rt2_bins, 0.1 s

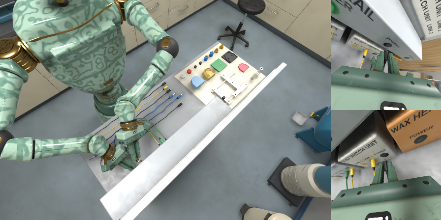R 580 -175 49, 72 26 -64, 1 -93 -36, 12. L 579 -130 168, 73 -40 -55, 1 -80 60, 12. Base. Camera 719 -128 855, -29 31 -91, 67 75 4

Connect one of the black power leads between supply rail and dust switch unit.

0 132 128 128 129 128 128 255 131 128 128 129 129 125 255 128 128 128
